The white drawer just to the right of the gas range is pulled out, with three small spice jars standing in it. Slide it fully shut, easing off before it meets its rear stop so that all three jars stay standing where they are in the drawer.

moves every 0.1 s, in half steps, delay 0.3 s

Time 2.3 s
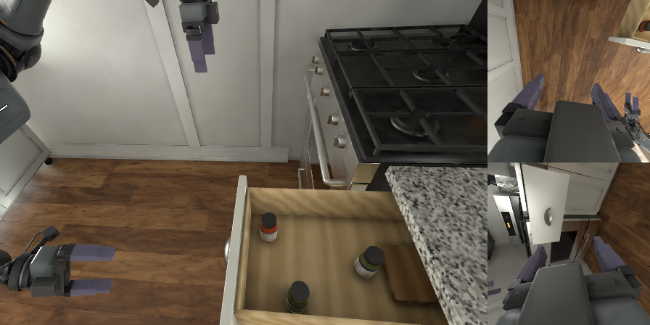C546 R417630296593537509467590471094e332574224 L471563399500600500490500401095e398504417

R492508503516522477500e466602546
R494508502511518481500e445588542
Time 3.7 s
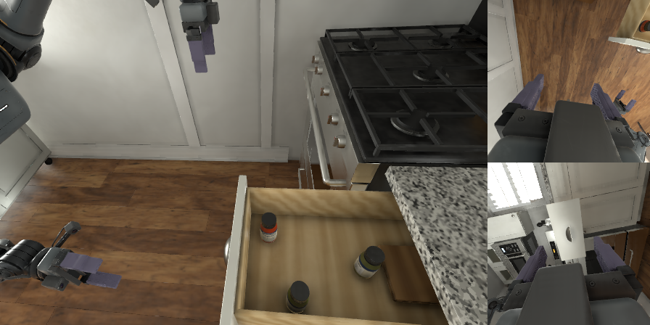C546 R415634296598505483495600500094e322612244 L472563399500600500490500401095e399504418

B554510511
B558511512
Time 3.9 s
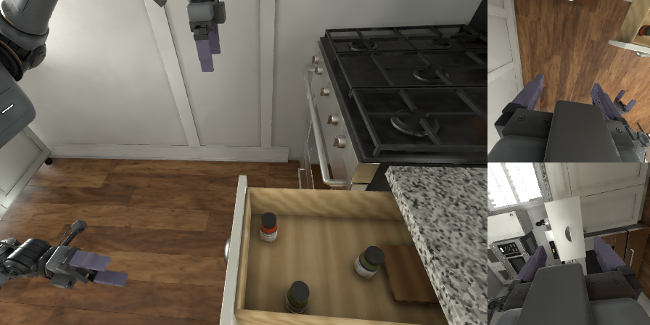C546 R423634298599505484495600500094e331612244 L479563402500600500491500400095e406504419

B559511512
B556510512
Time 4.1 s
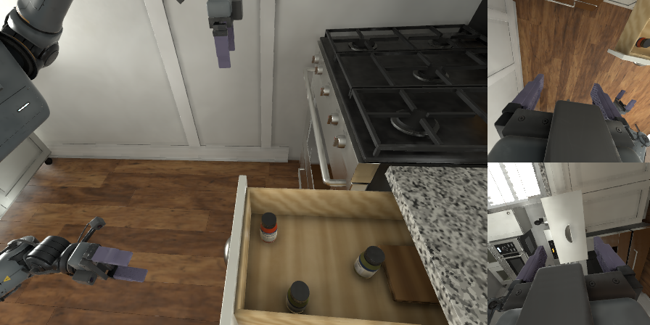C546 R436634301599505485495600500094e345612245 L491563405500600500493500400095e417504421

B550509511
B540507508
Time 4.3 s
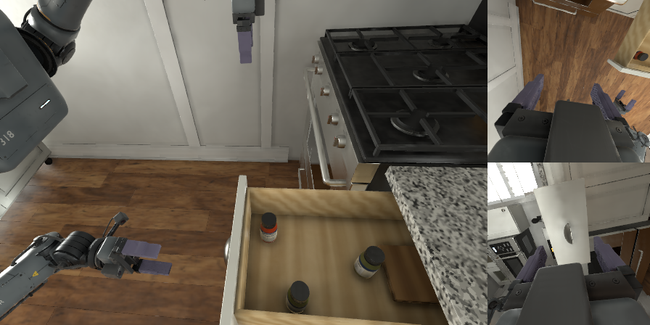C546 R455634305599505488495600500094e361612247 L507563411500600500495500400095e429504424

B529505506
B516503503
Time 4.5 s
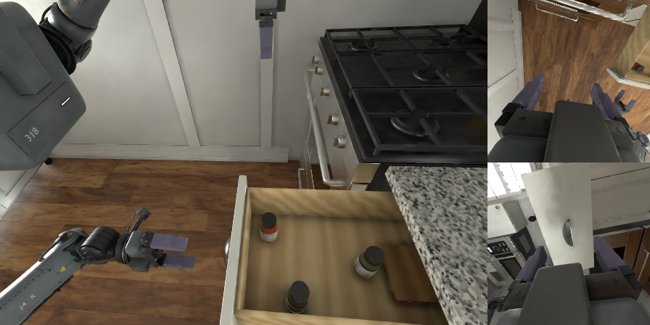C546 R467634308599505489495600500094e375612249 L517562415500600500497500400095e440504427

hold
hold
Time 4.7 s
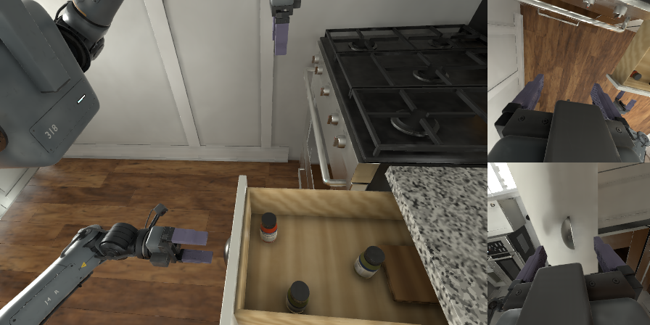C546 R473634310599505490495600500094e383612250 L522562417500600500497500400095e447504429

hold
hold
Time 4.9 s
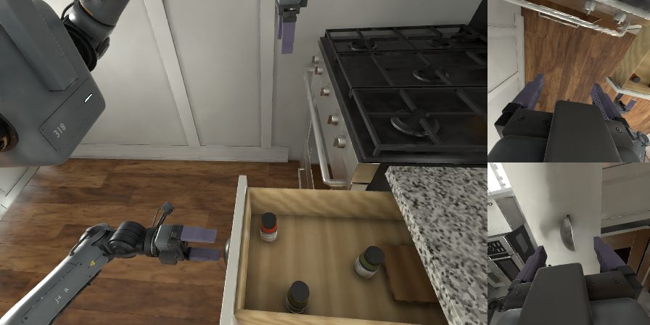C546 R474634310599505490495600500094e385612250 L523562417500600500497500400095e448504429

hold
hold
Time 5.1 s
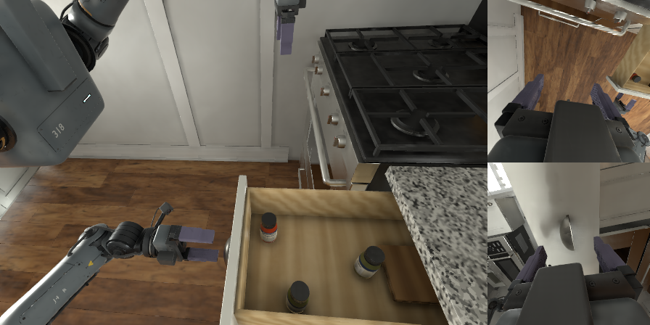C546 R473634310599505490495600500094e384612250 L522563417500600500497500400095e448504429

R518500497500500500460e498502502
R537500495500500500460e498504504
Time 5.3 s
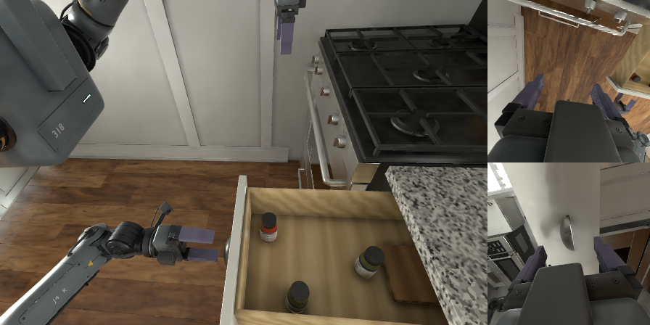C546 R473634310599505490495600500094e384612250 L522563417500600500497500400095e448504429

R543500493500500500460e498504504
R539500493e496506506
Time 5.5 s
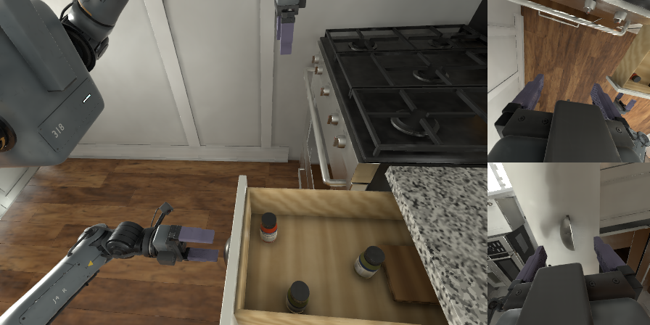C546 R475634310599505490495600500094e384613250 L522563417500600500497500400095e448504429

R532500496502500502460e496506506
R524500498502500500460e498506504
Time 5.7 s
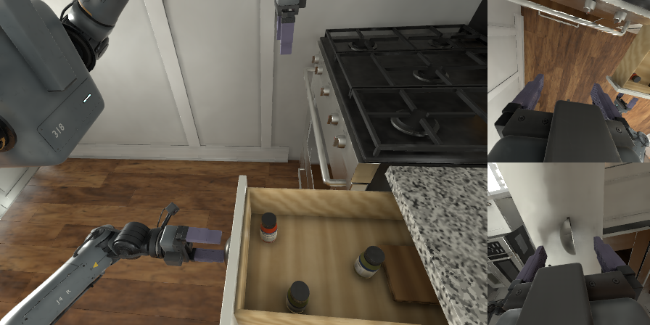C546 R481634309599505490495600500079e384613251 L522563417500600500497500400095e448504429

R520500498500500500460e500504504
R522504498498500502460e500504504
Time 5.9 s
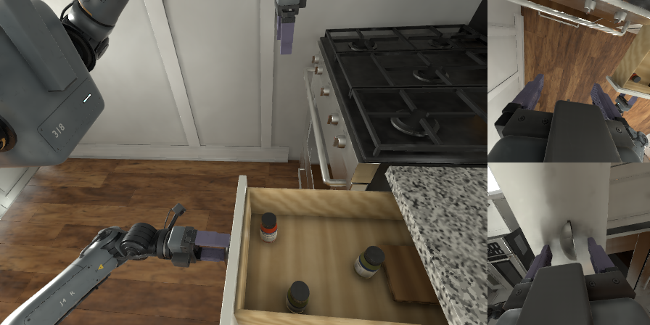C546 R484634308599505490495600501051e383614251 L522563417500600500497500400095e448504429

R534504497500500502471
R548502496
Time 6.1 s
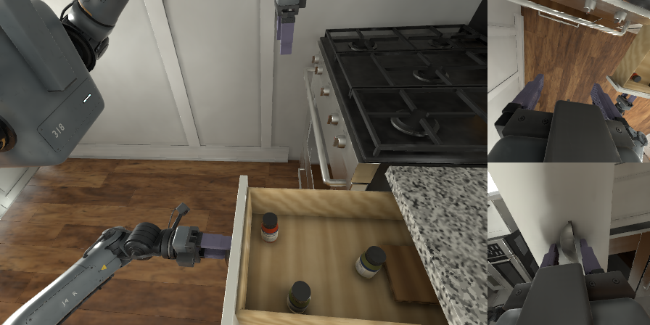C546 R486634308599505490495600500024e383614252 L522563417500600500497500400095e448504429

R569502493
R585502492
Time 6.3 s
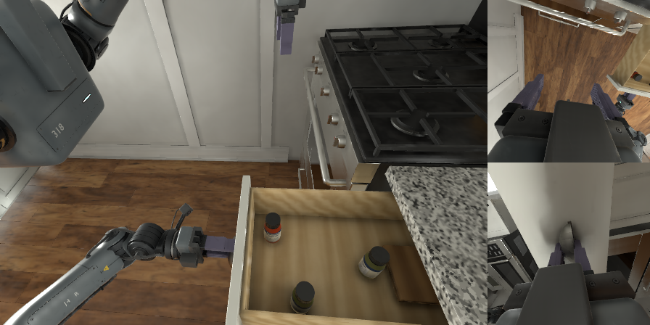C546 R488634308599505490495600500023e384615253 L522563417500600500497500400095e448504429

R601502490
R609502490e561498517
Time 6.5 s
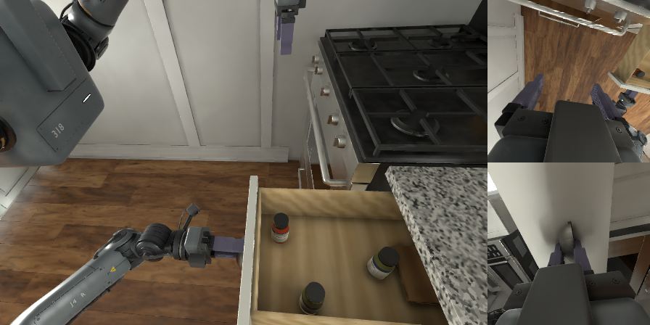C546 R495634307599505490495600501023e387615253 L522563417500600500497500400095e448504429

R611502490e563498521
R609502490e560500527
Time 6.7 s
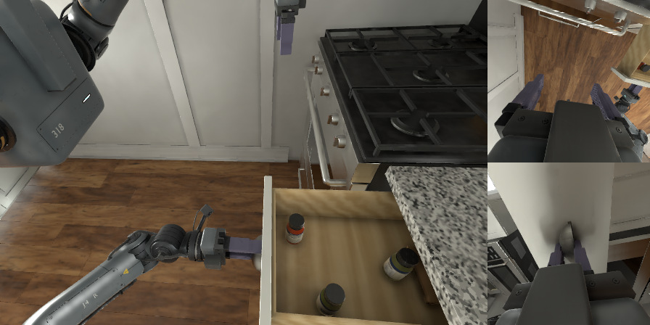C546 R506634306599505490495600501023e392616255 L522563417500600500497500400095e448504429

R607502490e560500531
R607502490e562498535
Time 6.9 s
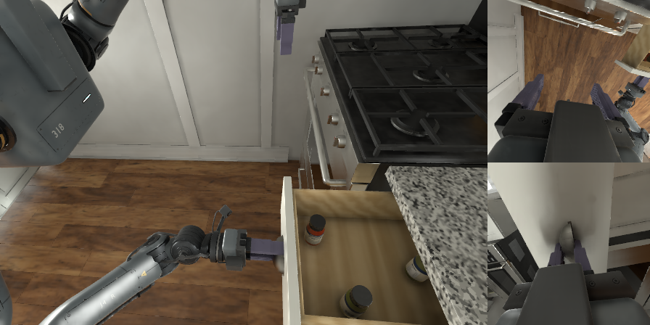C546 R518634305599505490496600501023e400616258 L522563416500600500497500400095e448504429

R609502490e563496541
R609502490e567494545
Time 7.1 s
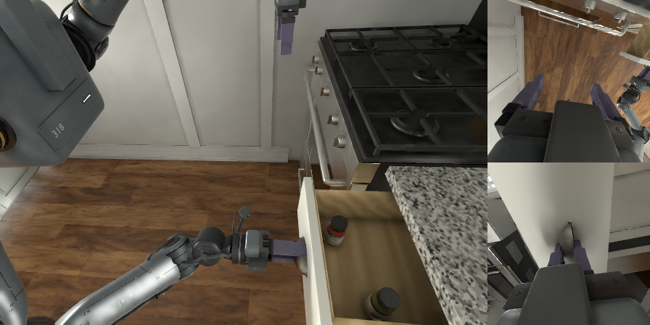C546 R530634303599504490496600501023e406616261 L522563417500600500497500400095e448504429

R607502490e570490551
R605502490e570484557
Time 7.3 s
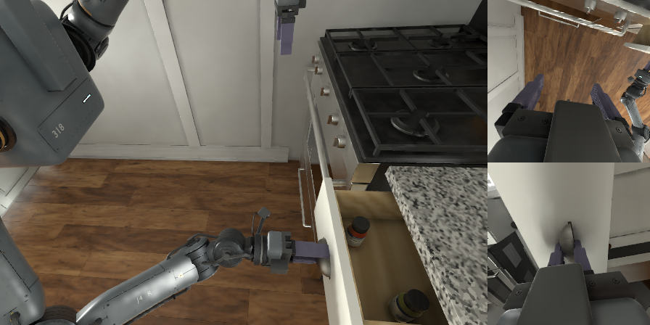C546 R545634302599504490496600501023e413615265 L522563417500600500497500400095e448504429

R593502491e566480557
R577502494e556480552
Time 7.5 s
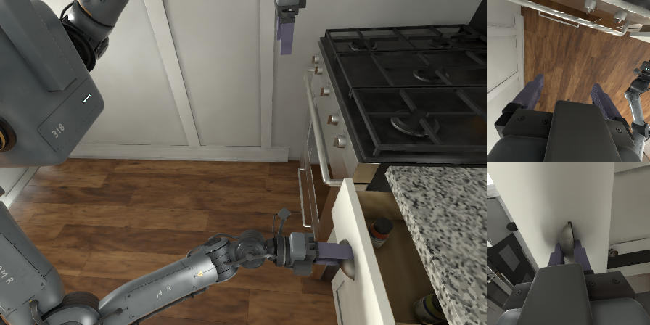C546 R554634301599504490496600501023e421614271 L522563417500600500497500400095e448504429

R556502496e543482543
R538502497e532486532
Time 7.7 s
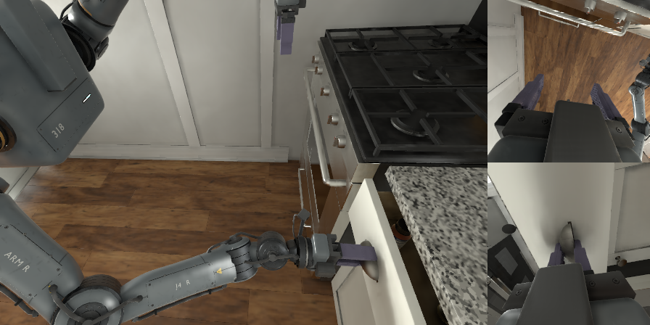C546 R567634300599504491496600501023e428612278 L522563417500600500497500400095e448504429

R524502498
R516502499
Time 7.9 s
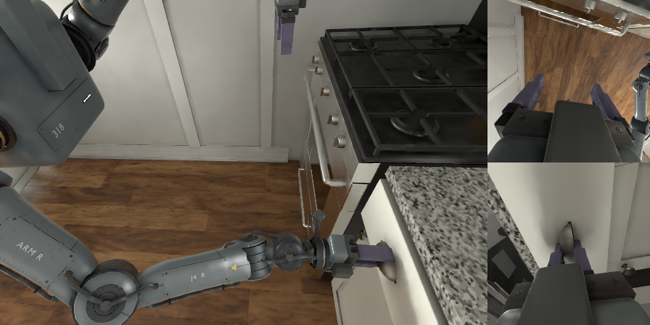C546 R572634299599504490496600501023e433610283 L522563417500600500497500400095e448504429

R510502499
R508502501
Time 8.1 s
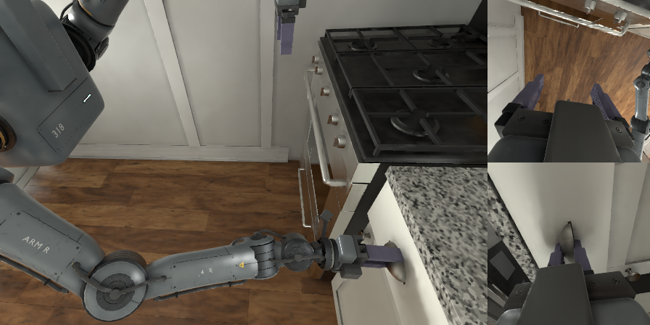C546 R574634299599504490496600501023e436609285 L522563417500600500497500400095e448504429

R506502500
R506502500
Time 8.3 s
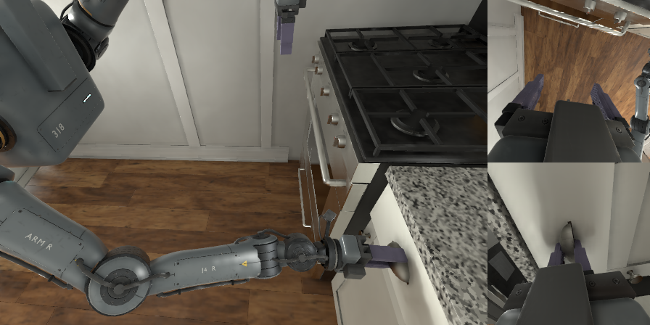C546 R576634299599504490496600501023e437608286 L522563417500600500497500400095e448504429

R504502500
R504502500
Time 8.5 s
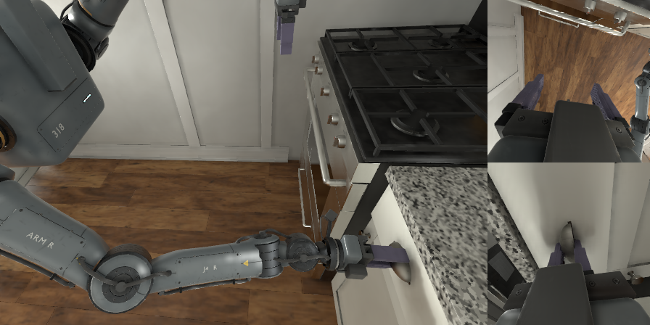C546 R576634299599504490496600501023e437608287 L522563417500600500497500400095e448504429

R506502500
R506502500
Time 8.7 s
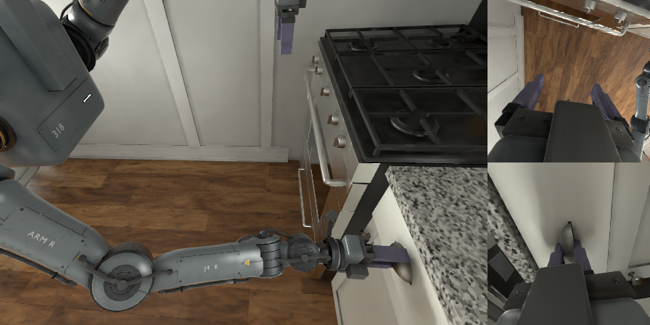C546 R577634299599504490496600501023e438608287 L522563417500600500497500400095e448504429

R504502500
R504502500
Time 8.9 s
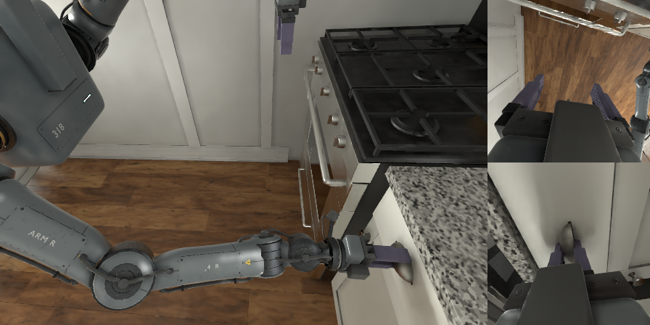C546 R577634299599505490496600501023e438608288 L522563417500600500497500400095e448504429

R504502500
R506502500
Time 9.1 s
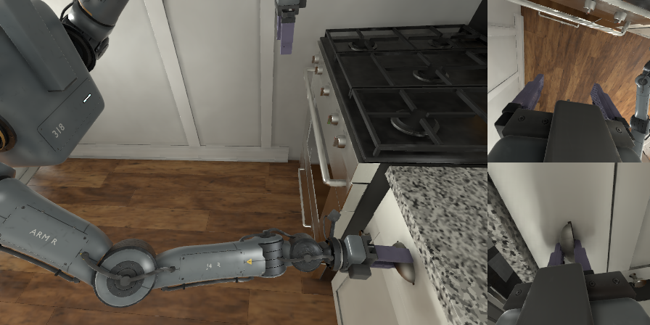C546 R578634299599505490496600501023e439607289 L522563417500600500497500400095e448504429

R506502500
R506502500
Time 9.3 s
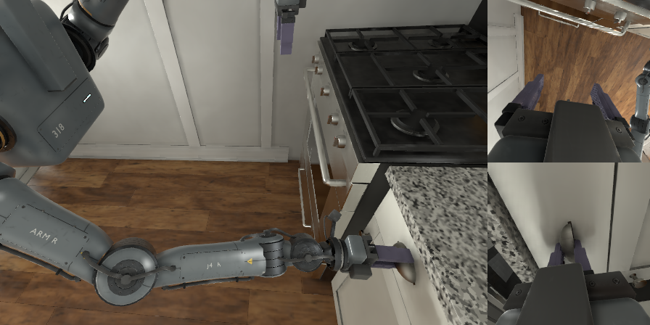C546 R578634299599505490496600501023e439607289 L522563417500600500497500400095e448504429

R508502501
R510502499
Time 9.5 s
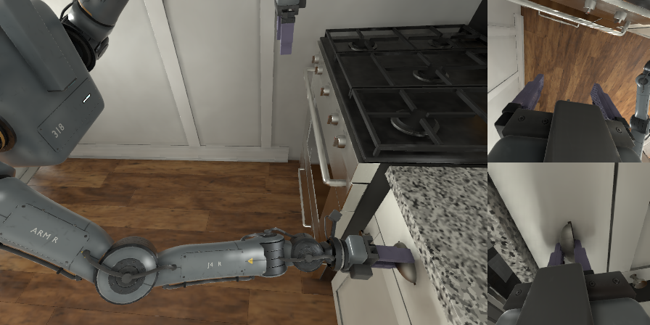C546 R578634299599505490496600501023e439607290 L522563417500600500497500400095e448504429

hold
hold
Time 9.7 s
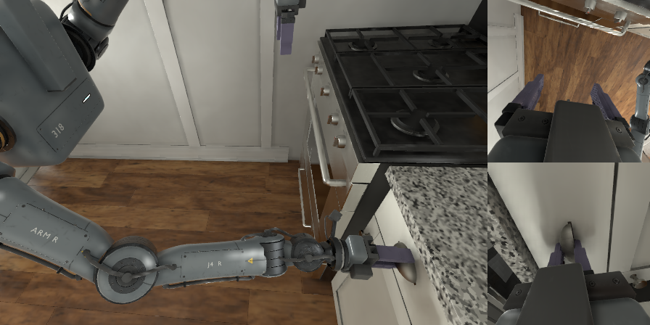C546 R578634299599505490496600501023e439607290 L522563417500600500497500400095e448504429

R506502500500500502540
R502502500500500502540
R500502500500500502540
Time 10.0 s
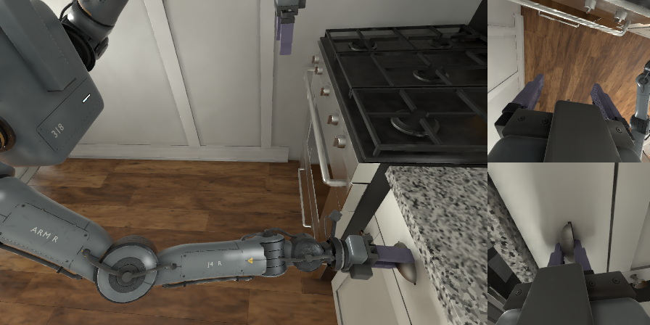C546 R578634299599504490496600501023e439607290 L522563417500600500497500400095e448504429

R500502502500500502540
R498502502500500502540
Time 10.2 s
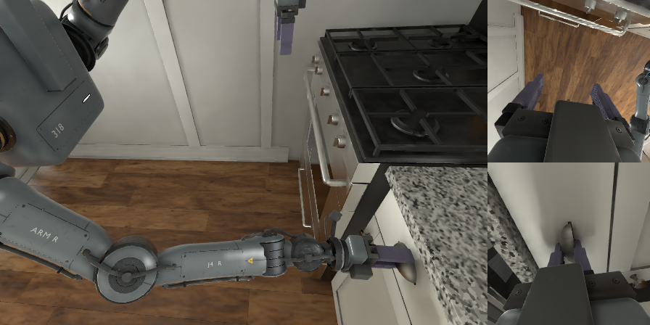C546 R578634299599504490496600501023e439607290 L522563417500600500497500400095e448504429

R496500502500500500540
R486500499500500500540
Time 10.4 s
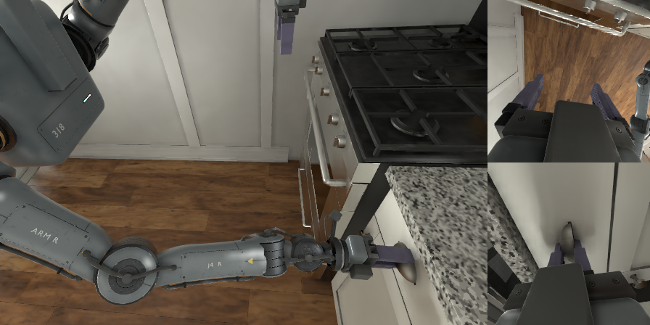C546 R578634299599505490495600500033e439607290 L522563417500600500497500400095e448504429

R476500500500500500533
R456498503e465516455
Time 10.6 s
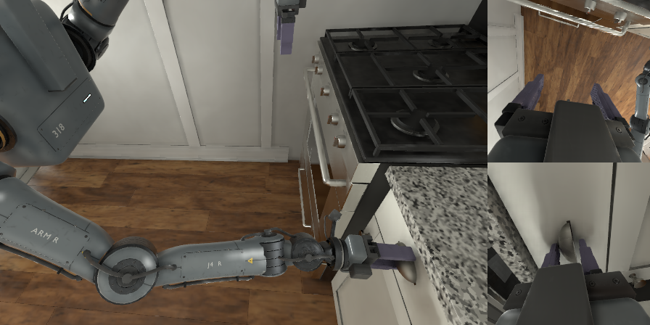C546 R578634299599505490495600501061e439607289 L522563417500600500497500400095e448504429

R437498507e452520442
R423500506e444522442
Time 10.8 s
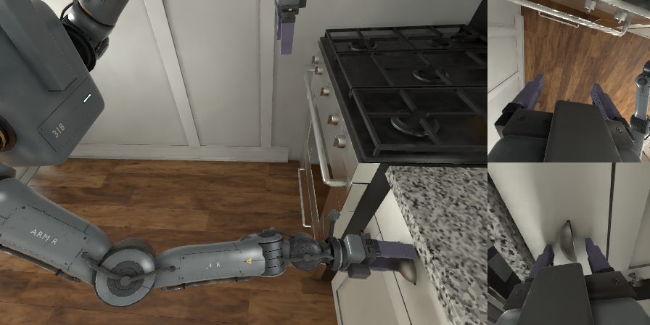C546 R576634299599505490495600500065e436609286 L522563417500600500497500400095e448504429

R421500508e444518448
R437500507500500500500
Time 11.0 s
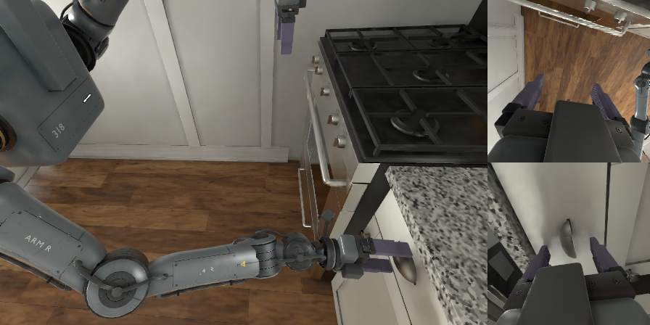C546 R568634300599505490495600501094e431611280 L522563417500600500497500400095e448504429

R458500505
R480498502
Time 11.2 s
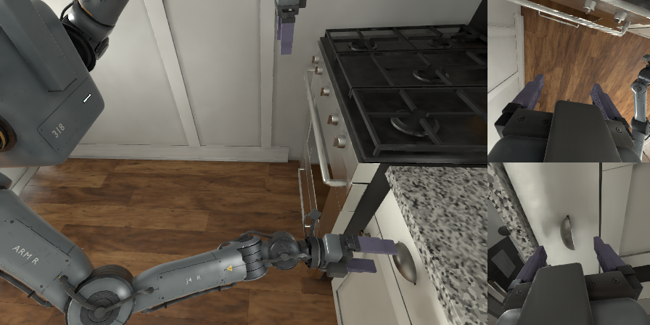C546 R562634300599505490495600500094e424613274 L522563417500600500497500400095e448504429

R494500500
hold
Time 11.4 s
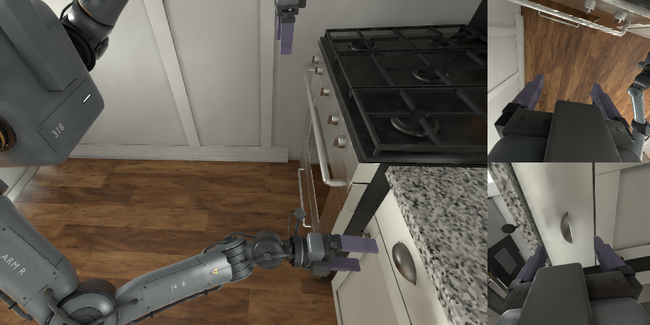C546 R555634301599506490494600501094e421614271 L522563417500600500497500400095e448504429

hold
hold
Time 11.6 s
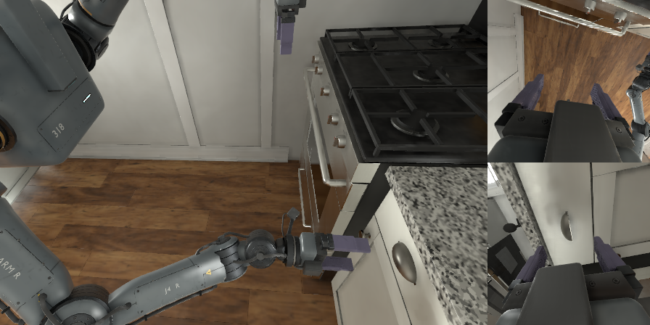C546 R553634301599505490495600501094e420614271 L522563417500600500497500400095e448504429

hold
hold
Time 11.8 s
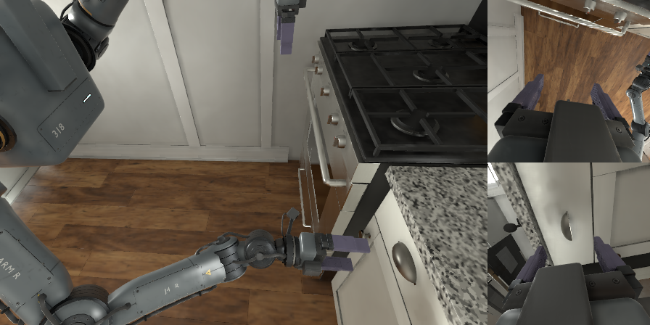C546 R553634301599505490495600501094e420614271 L522563417500600500497500400095e448504429

hold
hold
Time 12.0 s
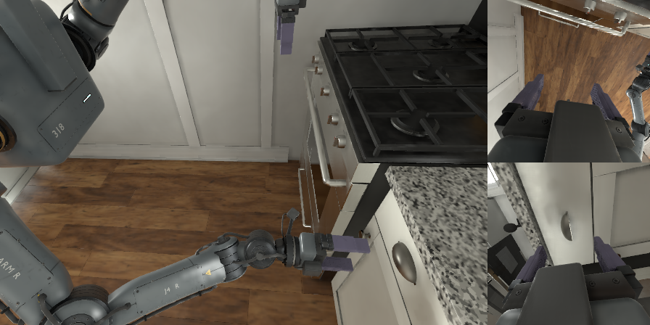C546 R553634301599505490495600501094e420614271 L522563417500600500497500400095e448504429

hold
hold
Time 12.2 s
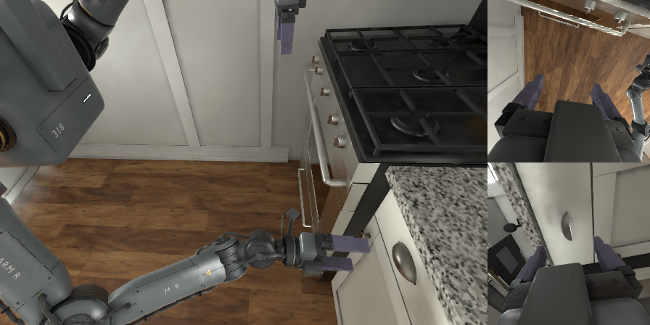C546 R554634301599505490495600501094e420614271 L522563417500600500497500400095e448504429

hold
hold
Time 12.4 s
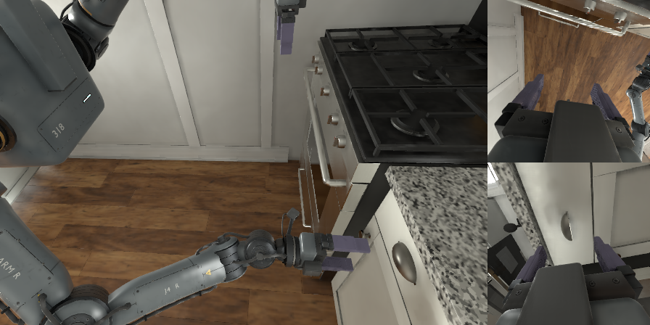C546 R554634301599505490495600501094e420614271 L522563417500600500497500400095e448504429

done
